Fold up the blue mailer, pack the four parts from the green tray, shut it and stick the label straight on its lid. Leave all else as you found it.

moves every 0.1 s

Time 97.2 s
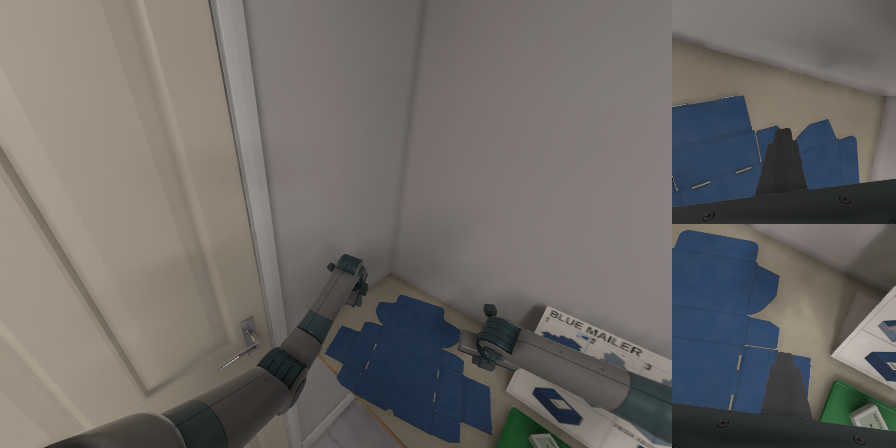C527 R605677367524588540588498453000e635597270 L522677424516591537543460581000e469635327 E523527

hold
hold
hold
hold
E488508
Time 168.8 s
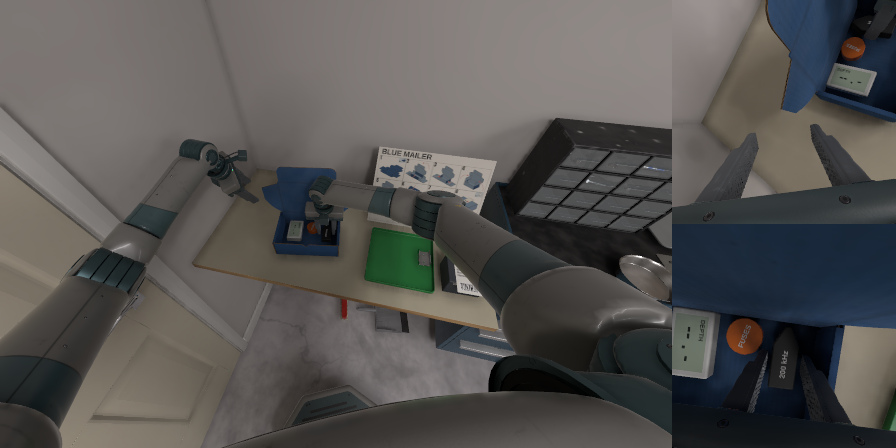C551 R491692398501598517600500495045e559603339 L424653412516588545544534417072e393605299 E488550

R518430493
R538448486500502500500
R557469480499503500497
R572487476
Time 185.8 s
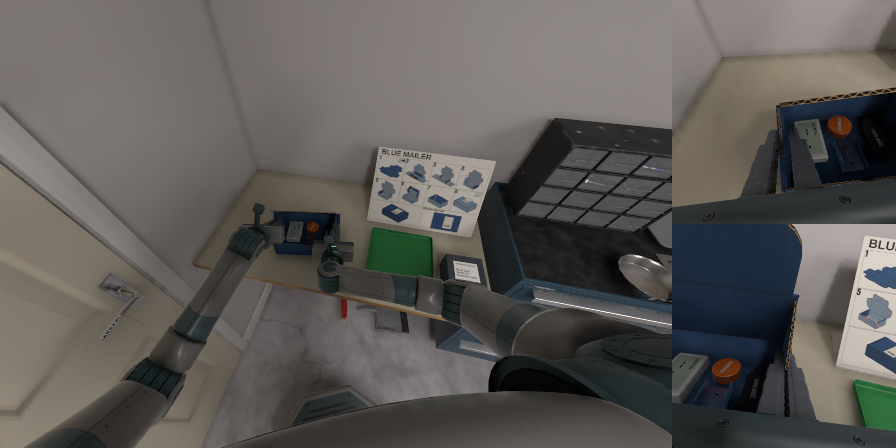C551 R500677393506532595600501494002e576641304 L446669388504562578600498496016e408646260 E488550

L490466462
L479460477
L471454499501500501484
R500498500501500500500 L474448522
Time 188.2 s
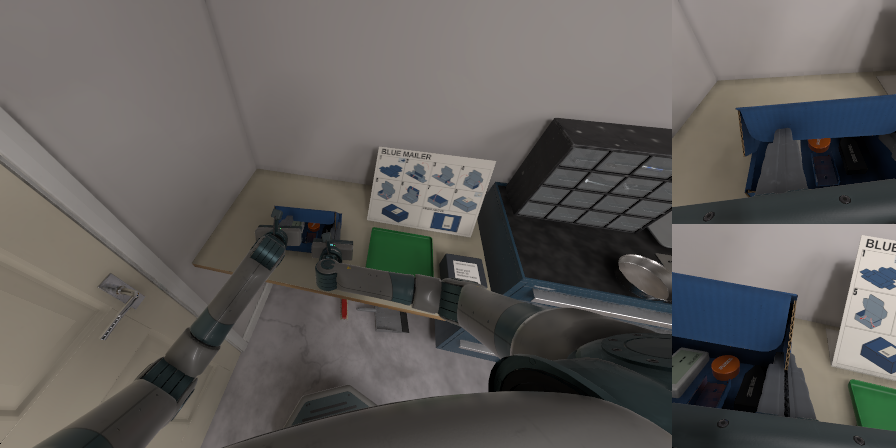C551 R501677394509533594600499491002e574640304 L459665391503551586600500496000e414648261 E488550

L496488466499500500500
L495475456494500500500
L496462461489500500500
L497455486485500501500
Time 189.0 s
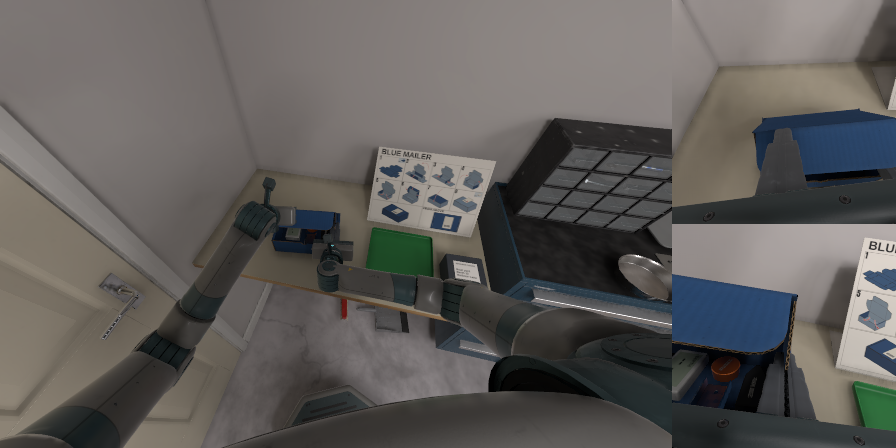C551 R500677394506531595600500493002e575640304 L458648388503569573600500497000e412639276 E488550

L501519540488500500500
L501526524492500500500
hold
hold
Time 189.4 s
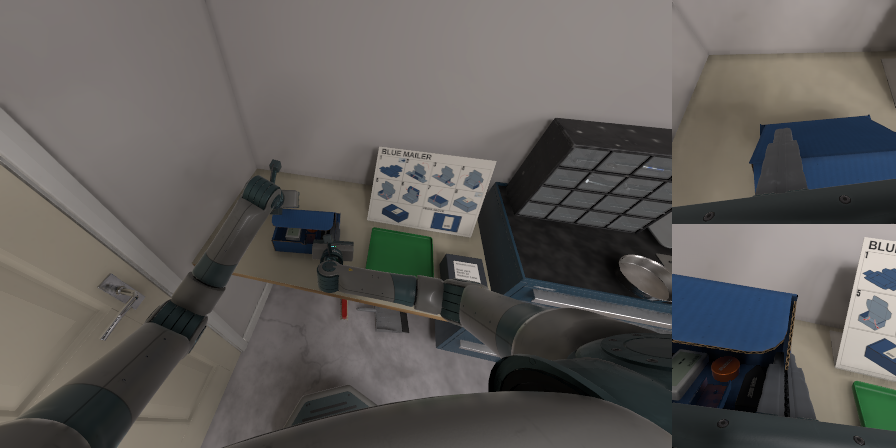C551 R500677393506531595600500493002e575640304 L458653398502577564600500497000e417633286 E488550

hold
hold
hold
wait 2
L501499500
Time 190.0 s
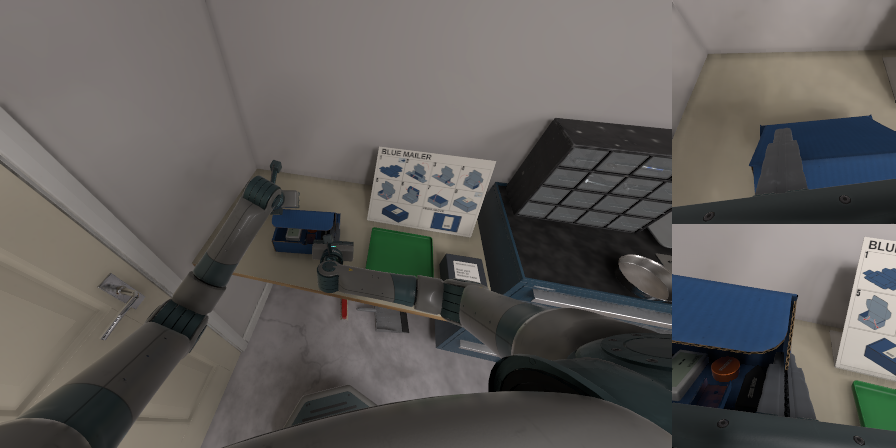C551 R500677393506531595600500493002e576641304 L458654399502577564600500497000e417633286 E488550

hold
hold
hold
hold
L499503496500503500500
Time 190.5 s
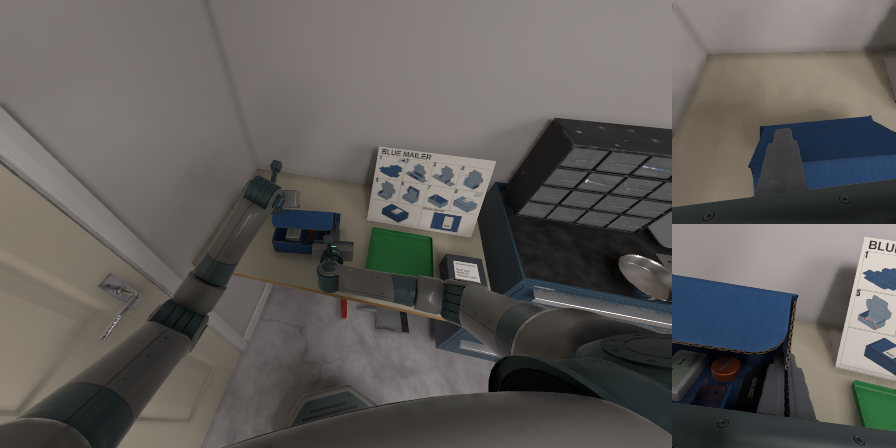C551 R500677393506531595600500493002e576641304 L458654399502577564600500497000e417633287 E488550

R500498498501500501514 L499506494500506500500
L499506493
L499503495
hold
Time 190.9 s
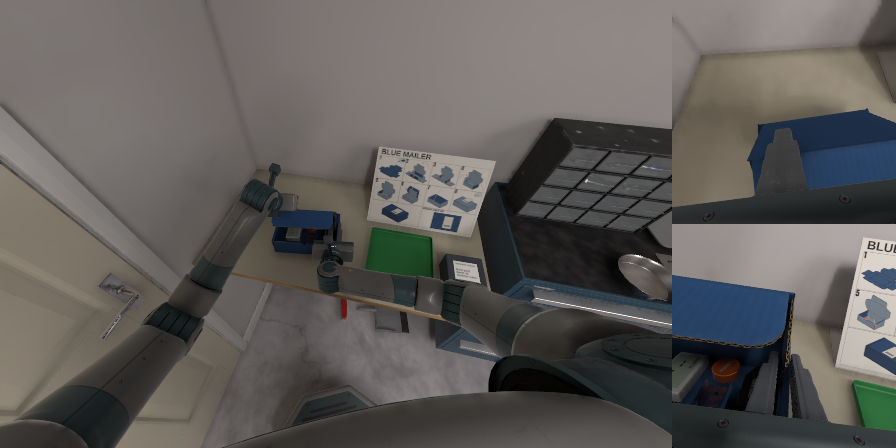C551 R500677393506531595600501493016e576641304 L458656398506577564600500492000e415634285 E488550

R500498496
R498491476
R496484452e507508485
R494477433e507512478
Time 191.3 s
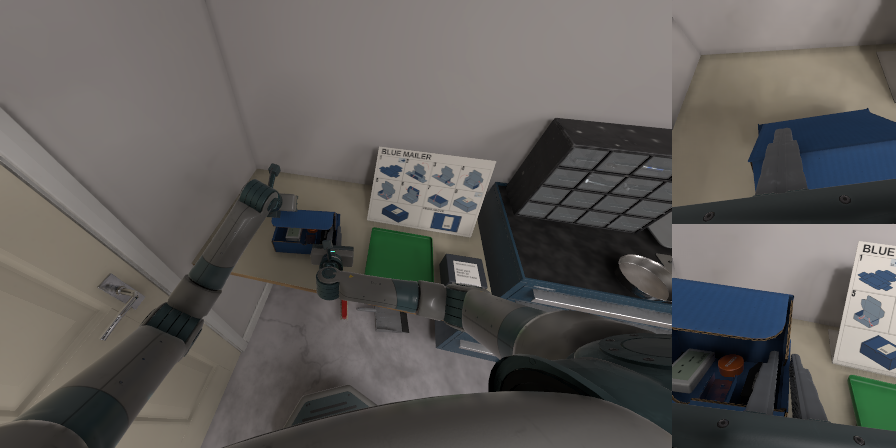C551 R499674385506531595600501494016e577642301 L458656398506577564600500491000e415634285 E488550

R490474427e501513477
R475471437e481514482
R458469454501501500484e460512491
R450463485503502499500
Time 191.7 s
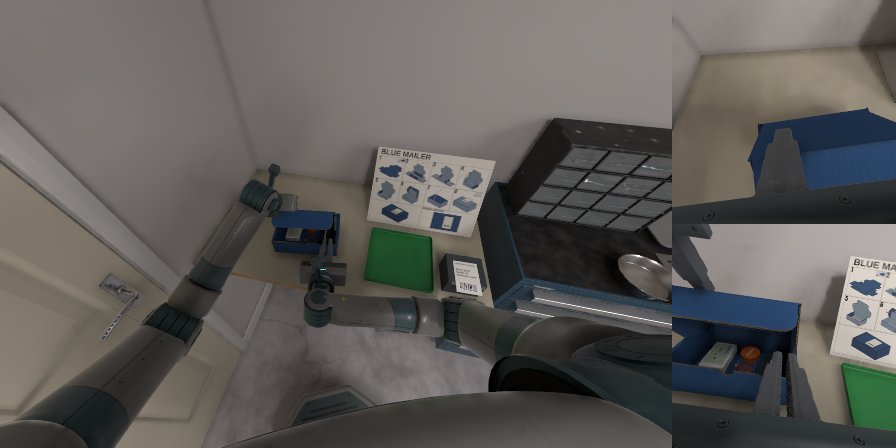C551 R493667368505531595600501494007e573646296 L457656398506577564600500491000e414634285 E488550

R451460510506503498500
R466468518
R481480513
hold
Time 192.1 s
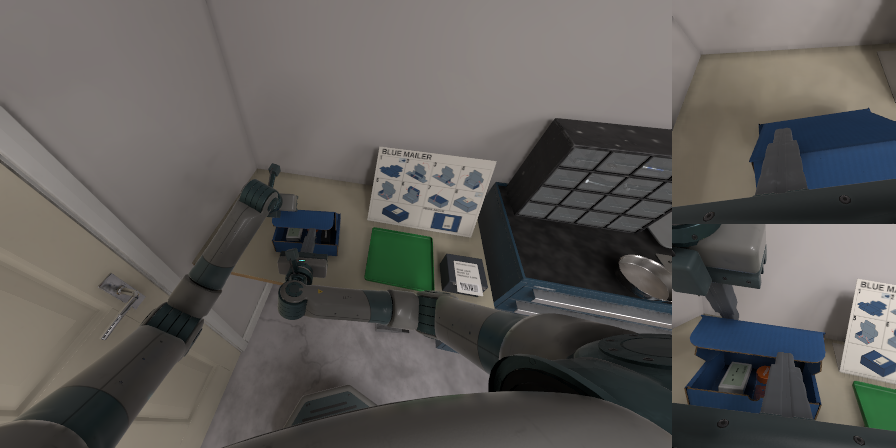C551 R481657371509526596600500491000e560645299 L458656398506577564600499491000e415634285 E488550

hold
hold
hold
hold
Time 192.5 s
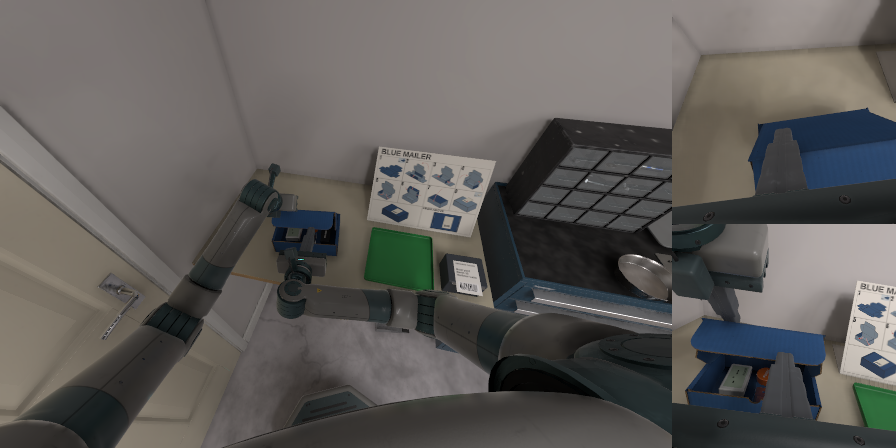C551 R480656371509526596600500491000e559645299 L458656398506577564600500491000e415634285 E488550

hold
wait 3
R501502500 L502508493498500500500
R501507502500499500500 L503516489496500500500e500502497
R501520502 L503519486495500500500e500503496
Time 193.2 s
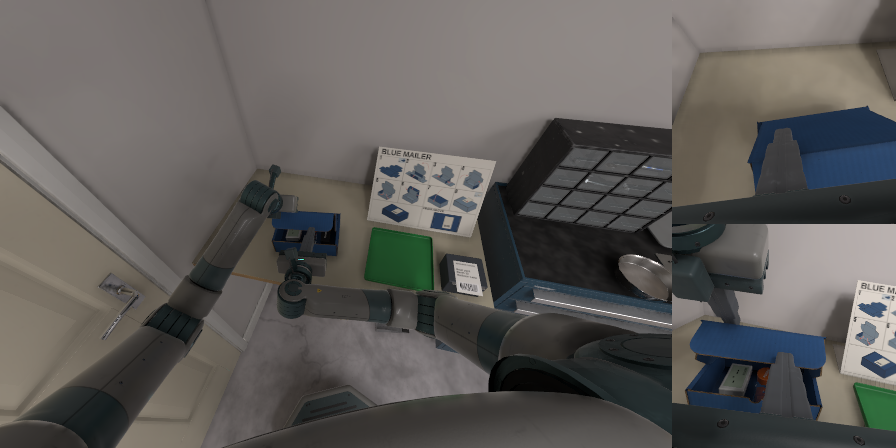C551 R481657371508526596600500491000e559645299 L458658397506578563600499491000e415634284 E488550

R501533502 L501516487495500501500e499502497
R501540505 L500512488496500501500e500501498
R501539509 L500510490496500501500
R502533513 L500509491497500500500
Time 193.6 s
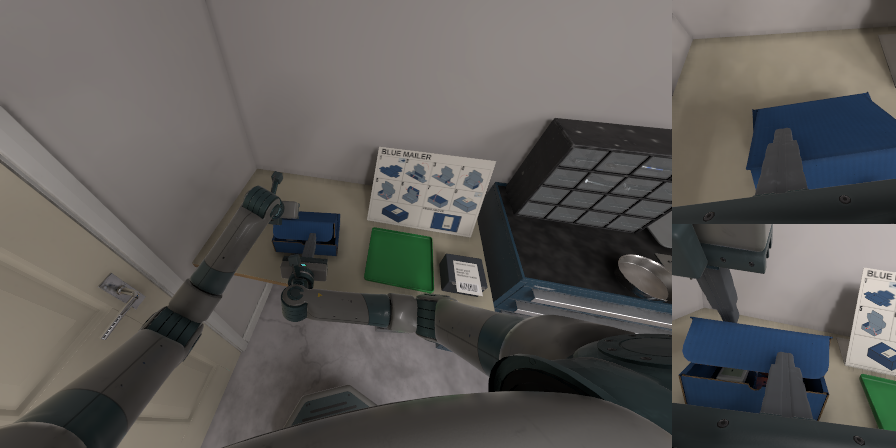C551 R481668373508525596600500492000e559646297 L458663393505580559600500491000e415635283 E488550

R502528514e496499503 L500508493497500500500
R502521512 L500507494
R501515508 L499506494
R501509503 L499507494
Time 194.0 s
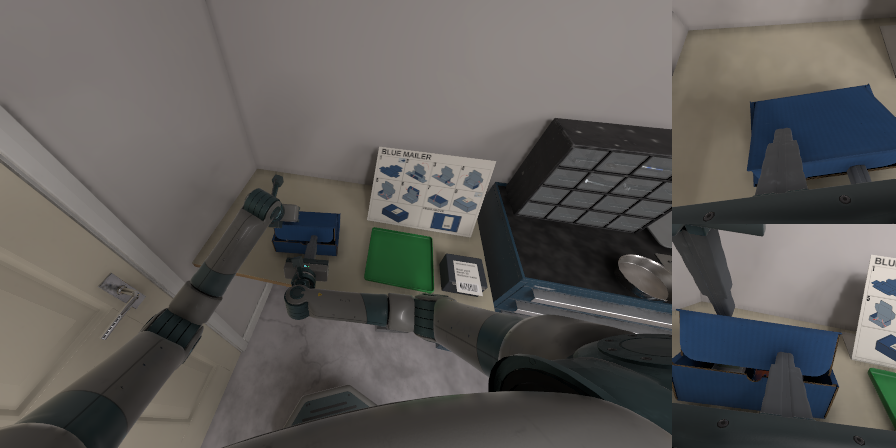C551 R481675377508525596600500492000e559646298 L458665391505582557600500491000e415636282 E488550

L500507494
R501502499 L500508494
R501500498 L500510494
R500499497 L500512493
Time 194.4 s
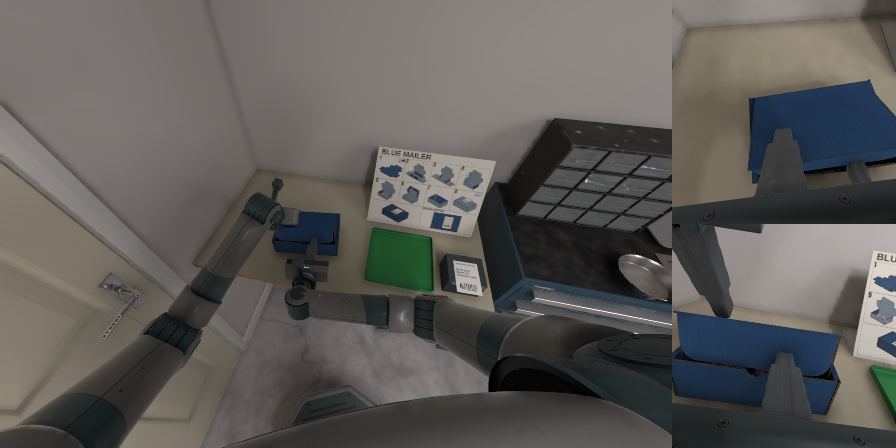C551 R481677377508526596600500492000e558646297 L458667390505582558600499491000e414637281 E488550

R500498496 L500512493
L500510494
hold
hold
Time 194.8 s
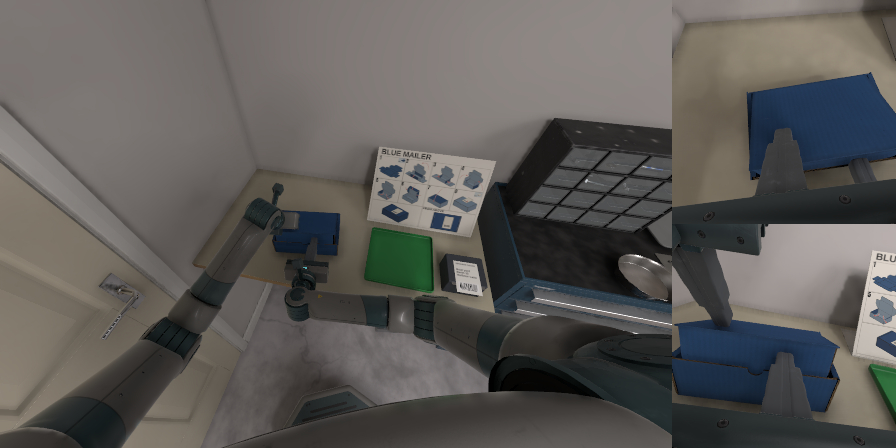C551 R481677376508526596600500492000e559647297 L458670389505582558600500491000e414638279 E488550

hold
hold
L500506496498499500500
R501498497 L501512495496498500500
R503496486 L501519493493499501500
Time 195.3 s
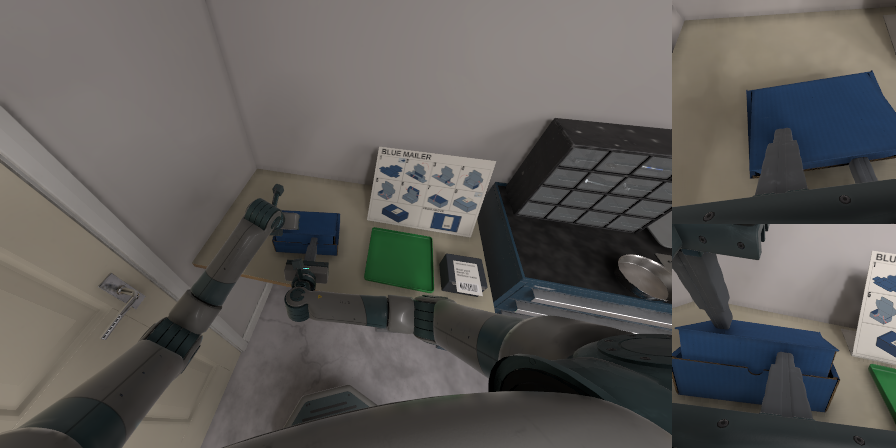C551 R481677376508526596600500492000e559647297 L458671388505582556600499492000e415639279 E488550

R506493474 L501524493492499501500
R508492464e511506487 L501526494492500501500
R509490460e512507486 L501525495493500500500
R510490458e511507485 L501518497495500500500
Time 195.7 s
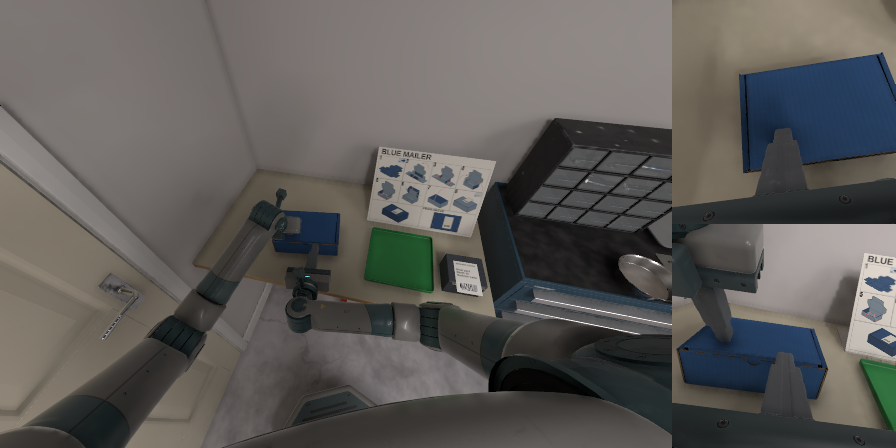C551 R483675367507526596600500492000e562649293 L458679387504587549600500493000e417638280 E488550

R510490460e510507485
R507493471
R504496483
hold
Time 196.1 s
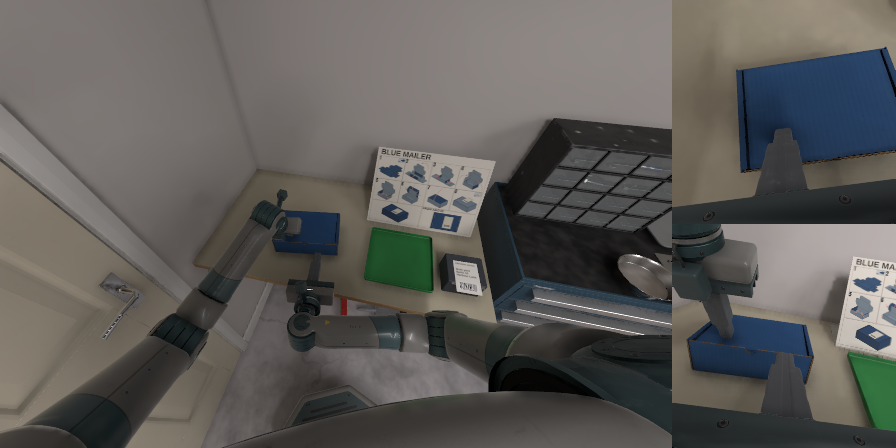C551 R485673357507526596600500492000e565650289 L458681387504588548600499493000e417638281 E488550

R501499498
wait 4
R500500500
hold
hold
hold
R525500491499498491510 L499489499
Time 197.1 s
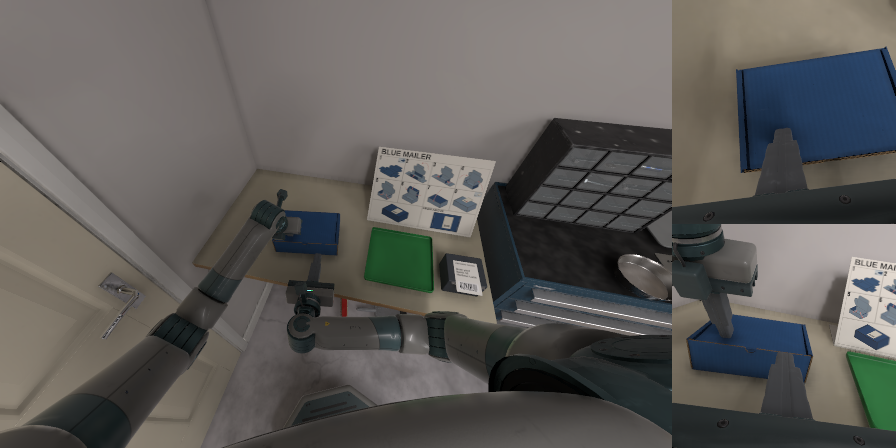C551 R485673357508526596600500492000e565651289 L458681387504588548600499493000e417638281 E488550

R549500481498496482508e545494499 L497475501499502500500
R571500473497495474500e565490497 L489467510499510500500
R579499469496494471500e571490484 L481467519499519501500
R581500468496494470504e573489478 L472477526499526501500
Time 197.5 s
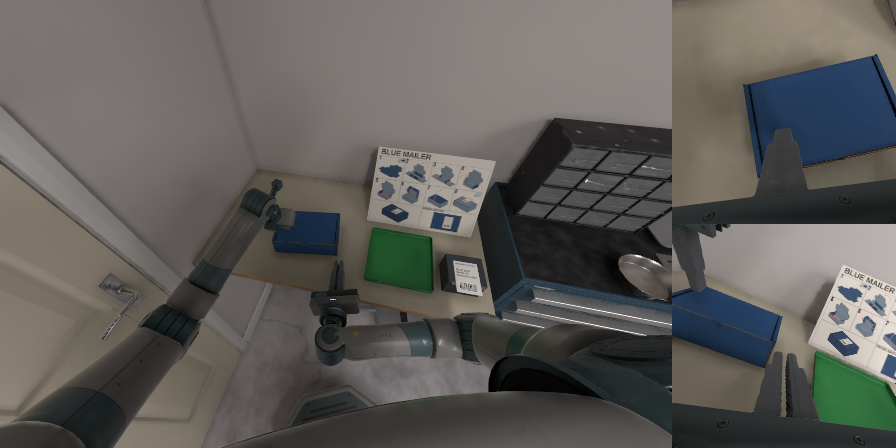C551 R506673349509527596596474499006e581649287 L454673390509589545598500481000e413634284 E488550

R581501468496494470507e573488467 L468483529499528500500
R580500469497494470500e572482470 L475489522499522499500
R580499469497494470504e570475475
R581499468497495470500e567468482
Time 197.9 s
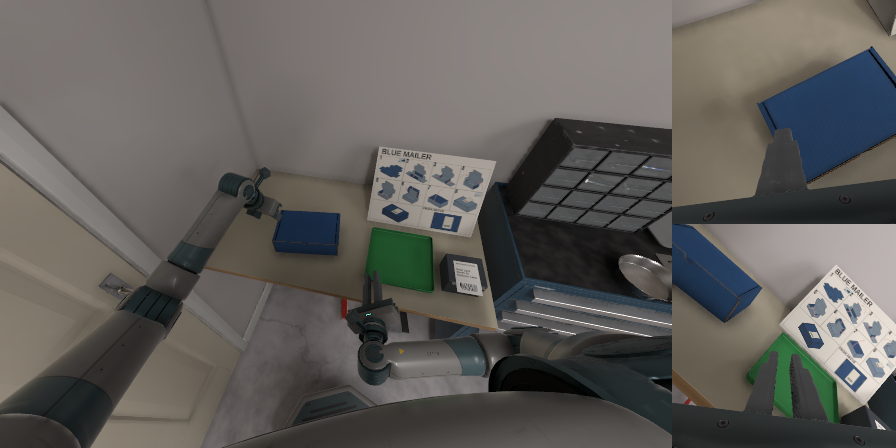C551 R532673339511528595583444507017e605643278 L447670397519589541592499460000e405625290 E488550

R582499468497495470503e564463486
R581500468497495470500e562460487
R581500468496494470503e559456487
R580500468496494469500e556454487
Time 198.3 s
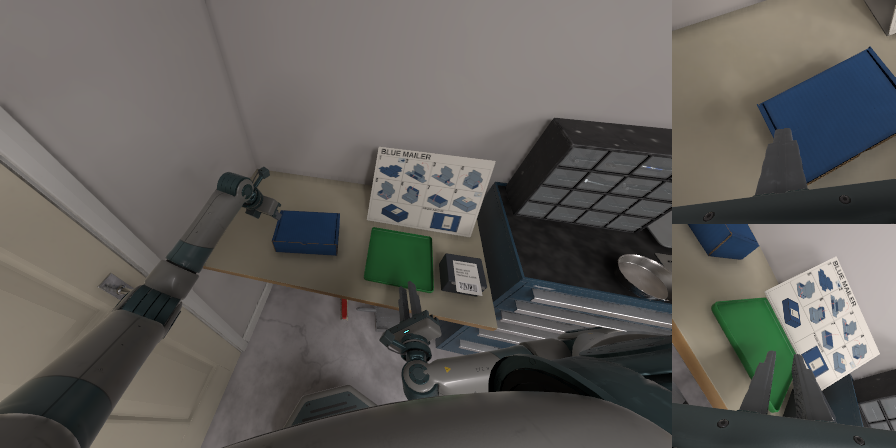C551 R554674331514528595563423513023e625631273 L447669397519589541591499459000e404625291 E488550

R580500468496494470503e552451487
R580500469496494470500e547450488
R580500469496495470503e542451488
R579501470496495470500e537452489
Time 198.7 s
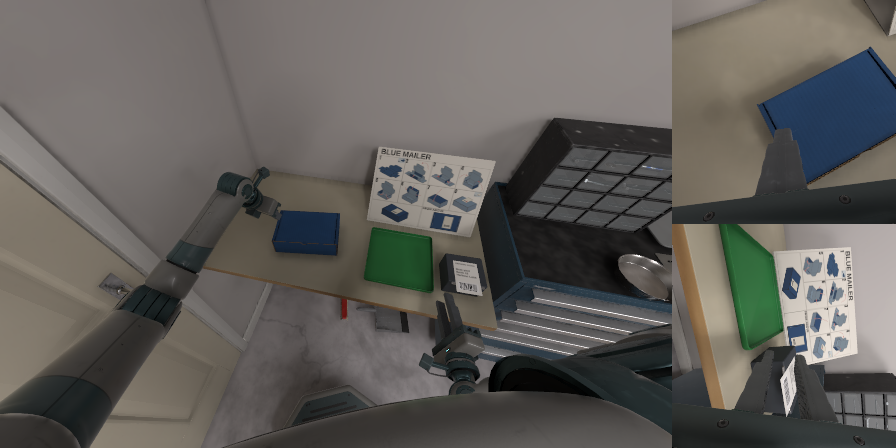C551 R582674320516527595530407522029e641615269 L447669397519589541591499459000e404625291 E488550

R575503476497495472500e531456491
R561511495498496478500e520468499
R543517514498497486500
R524516520499499493500
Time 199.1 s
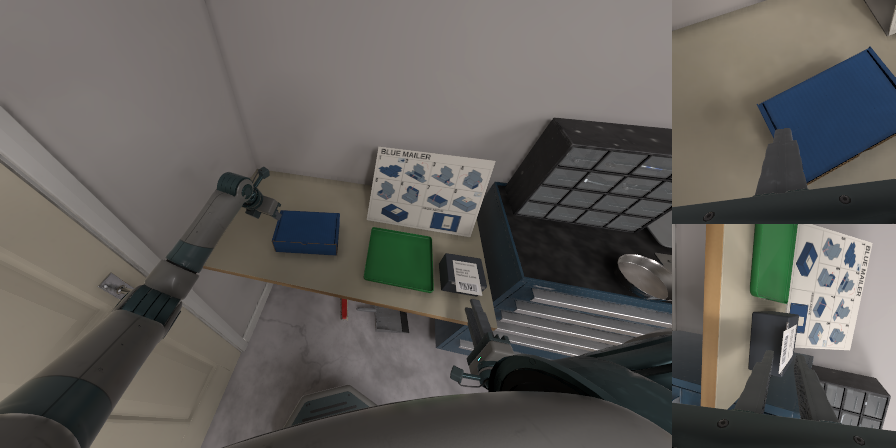C551 R601678319518525595507403525029e649604268 L447669397519589541591499459000e404625291 E488550

hold
hold
hold
R499499499
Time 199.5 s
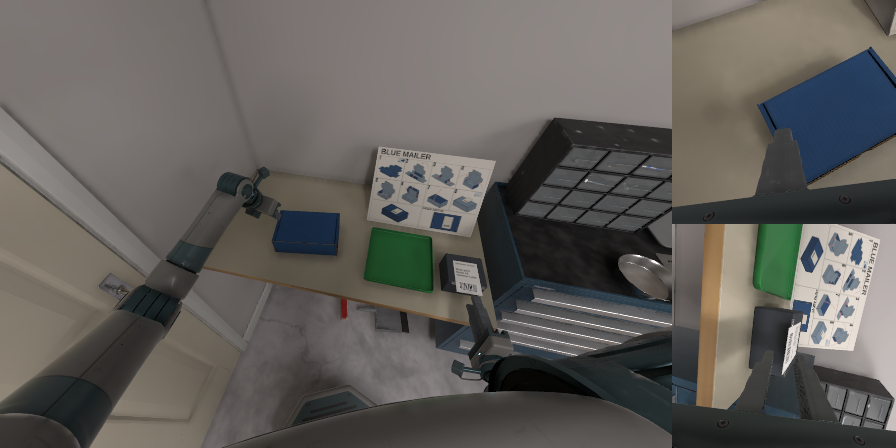C551 R603680321518526595505403525029e649603269 L447669397519589541591499459000e404625291 E488550

hold
L499499499
hold
R498499499 L498499499
hold
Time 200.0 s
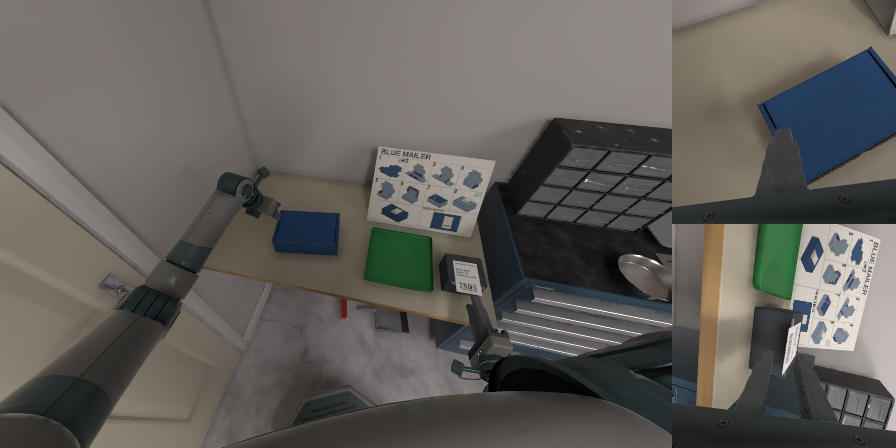C551 R602680322518526595505403525029e649603269 L447669397519589541591499459000e404625291 E488550

R498499498
hold
hold
R499499499
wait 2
R501498509500500499497
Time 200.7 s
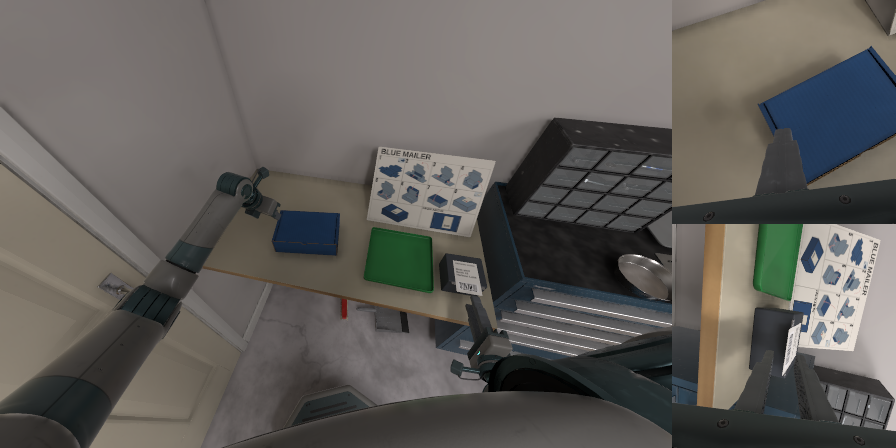C551 R602680322518526595505403525029e649603269 L446669397519589541591499459000e404625291 E488550

R503498519500500499493
R505498528
R506499529
R504499521
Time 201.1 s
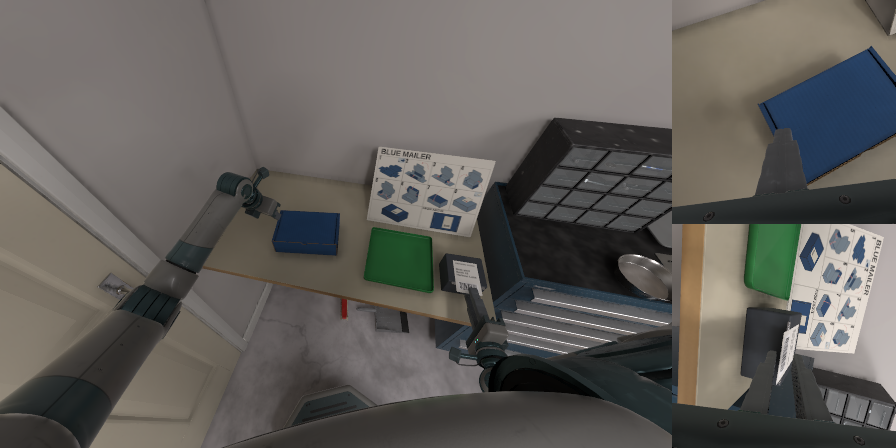C551 R604680330519526595505403525022e649601271 L446670397519589541591499459000e404625291 E488550

hold
hold
hold
hold
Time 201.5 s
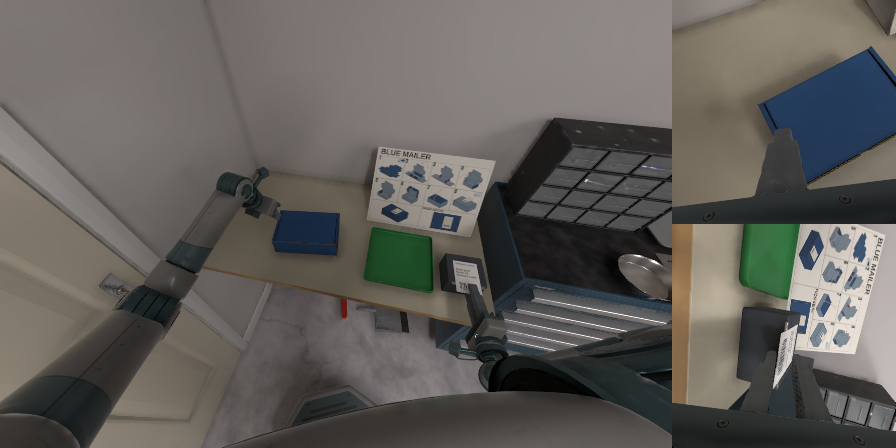C551 R604679332519526595505403525022e650601272 L446669397519589541591499459000e404625291 E488550

R499499499500500500478
hold
hold
hold
hold
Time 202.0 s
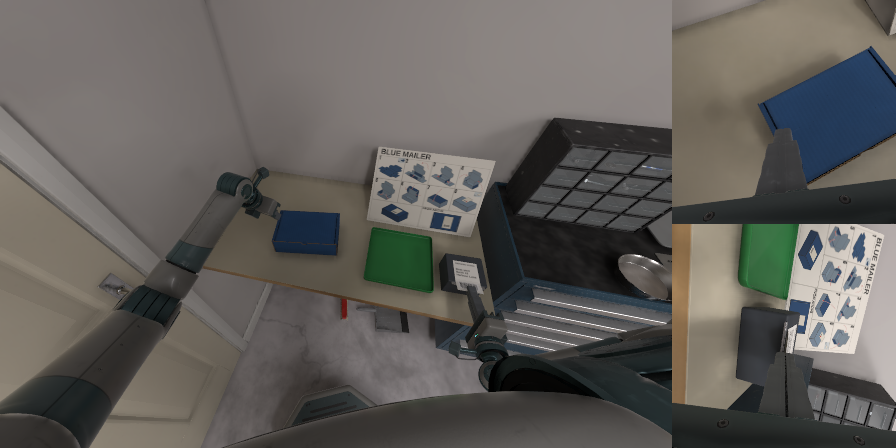C551 R604679332519525595505403525000e650601272 L446669397519589541591499459000e404625291 E488550

hold
R499488495
R497476492
R491460489
R481451491
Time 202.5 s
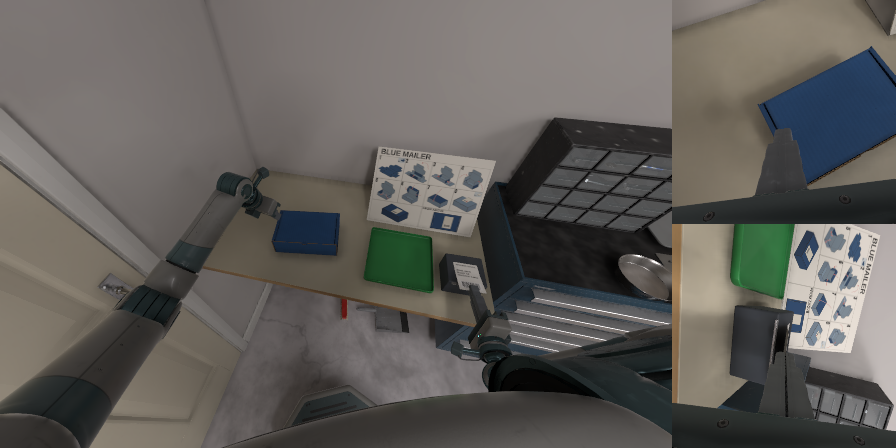C551 R604675331519526595505403525000e651597271 L446670397519589541591499459000e404625290 E488550

R462459504501499500500e498500509
R442473519501498500500
R427487531501497500500
R421494536501497500500
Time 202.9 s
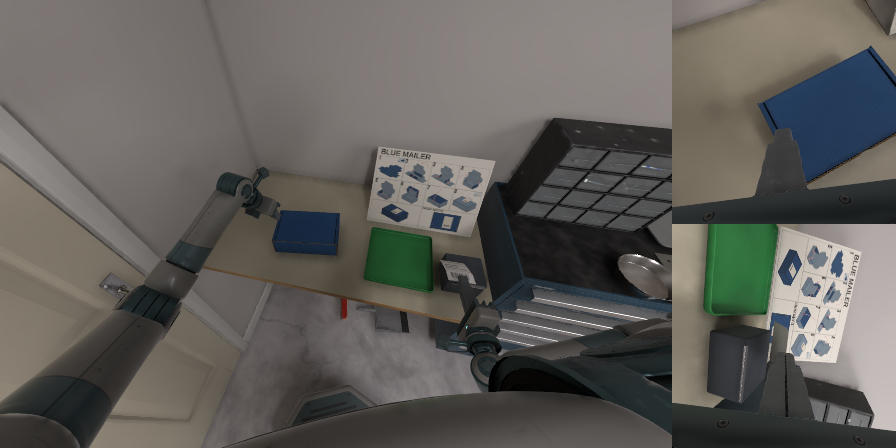C551 R589664334517526595504403526000e648601275 L446669397519589541591499459000e404625291 E488550

R419496538501497500500e455552530
R418497537500496500500e449550533
R417497537e445547535
R417498537500496500500e441544535
